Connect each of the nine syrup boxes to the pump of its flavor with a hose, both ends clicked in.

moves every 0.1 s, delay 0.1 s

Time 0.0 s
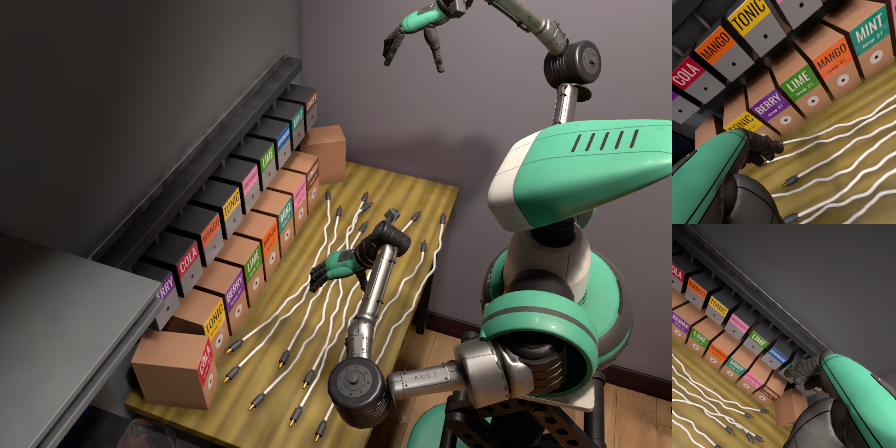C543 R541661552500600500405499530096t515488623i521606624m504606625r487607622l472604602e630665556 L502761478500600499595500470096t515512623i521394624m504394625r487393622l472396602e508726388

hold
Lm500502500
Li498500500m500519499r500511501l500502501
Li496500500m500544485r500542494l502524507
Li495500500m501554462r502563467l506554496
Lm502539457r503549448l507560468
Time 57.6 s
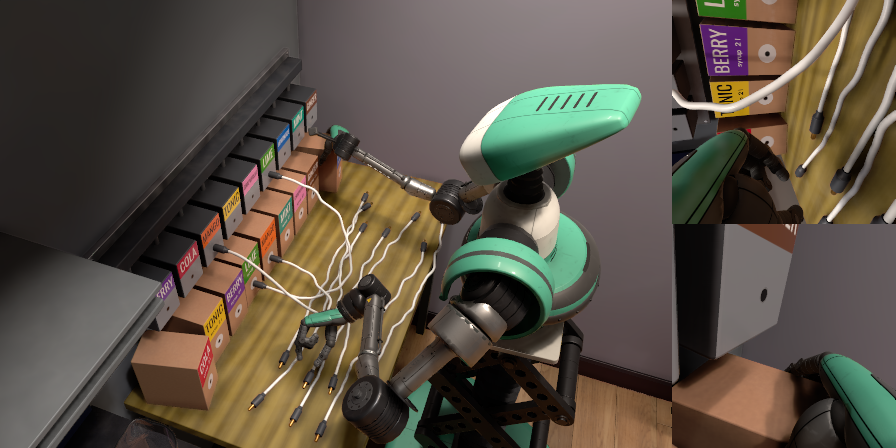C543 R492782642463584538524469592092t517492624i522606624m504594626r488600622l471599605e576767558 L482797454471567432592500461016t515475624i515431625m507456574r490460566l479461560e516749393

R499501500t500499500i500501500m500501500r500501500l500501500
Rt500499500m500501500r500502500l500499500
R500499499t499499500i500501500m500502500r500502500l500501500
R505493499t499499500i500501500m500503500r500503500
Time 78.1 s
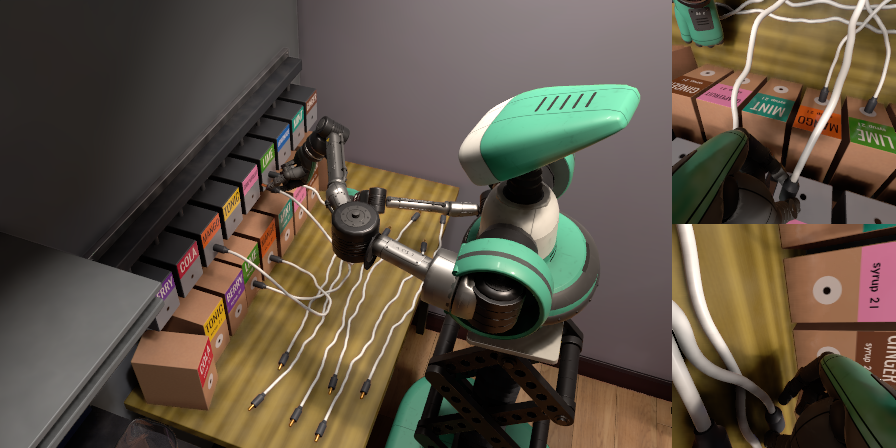C543 R508813604513573567402500519016t515525624i515569625m506544575r490540566l478539560e609775560 L459743545410537475480417449004t515466624i515440625m506455562r490457556l478458551e508707466

hold
R500500500
hold
R501500500500499500500t500505500i499496500
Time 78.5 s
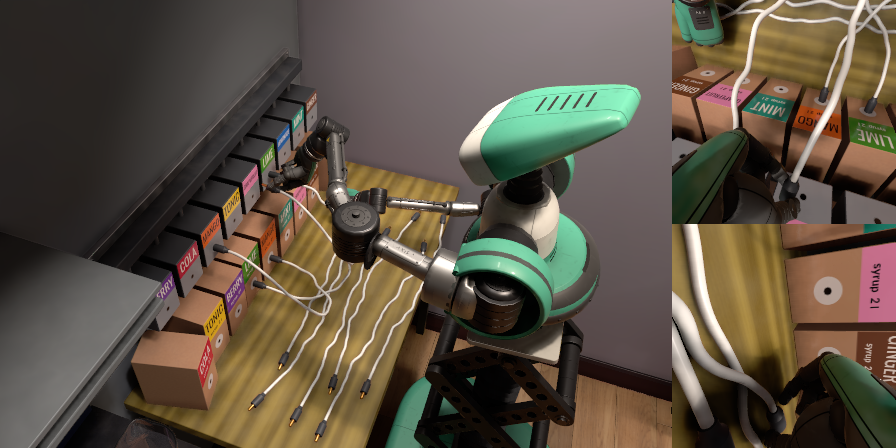C543 R508814604513573567402500519016t515525624i515569625m506544575r490540566l478539560e610775560 L459743545410537475480417449004t515466624i515440625m506455562r490457556l478458551e508707466

R502501498499496500500
R503501498499494500500t500505500i500496500
R503501498499495501500t501505500i501495500
R502501499500497500500t501505500i501495500
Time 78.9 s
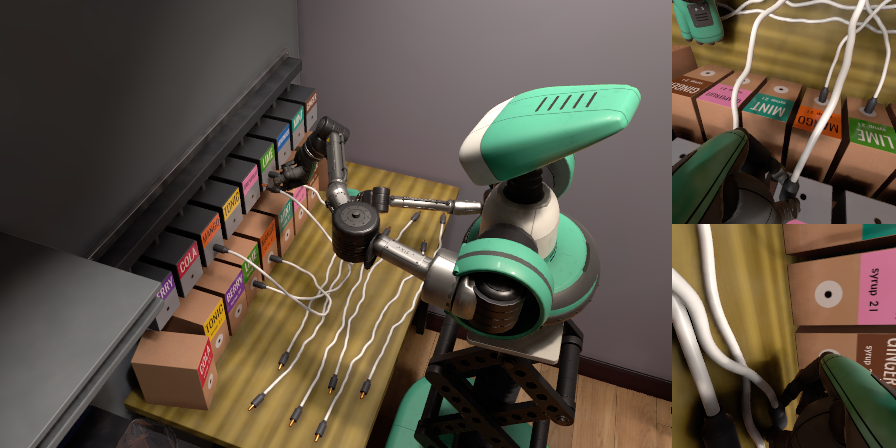C543 R509814604509574567401500513010t514530625i515566626m506544574r490540566l478539560e612774561 L459743545410537475480417449004t515466624i515440625m506455562r490457556l478458551e508707466

R501501499500498500500t501505500i501494500
Rt501506500i501494500
Rt501507498i501491498
Rt503523491i504476490m500500497r500500497l501500498
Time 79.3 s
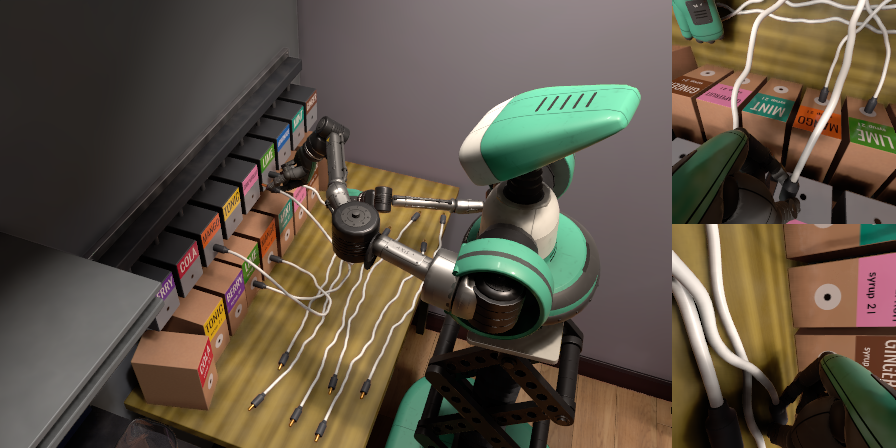C543 R509813604507574567401499511005t515533625i515563627m506544574r490540566l478539560e614774562 L459743545410537475480417449004t515466624i515440625m506455562r490457556l478458551e508707466

Rt505536481i507464480
R500498500t505539479i508462478m500500497r500500497l501500497 L500499500
R500491500t506539478i509462477m500500497r500500497 L501498499
R500485500500499499500t505536481i507464480m500500497r500500497l501500497 L502493494
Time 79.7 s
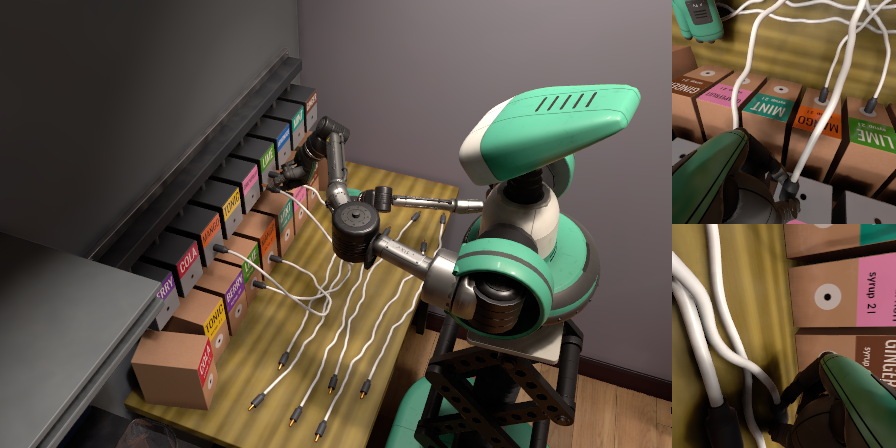C543 R509813604507574567401500511002t515536624i516561626m506544571r490540563l479539557e614774562 L459743545410537475480417449004t515466624i515440625m506455562r490457556l478458551e508707466

R500482501500497499500t504529486i506470485m500500497r500500497 L504485487
R501483501500493498500t503521491i504478490m500500497r500500497l500500498 L505481483
R500485502501488496500t502518493i503481492m500500497r500500497l500500498 L505481484t502478492i504522491
R500489502501484495500m500500497l500500498 L504485488t503474489i505526488
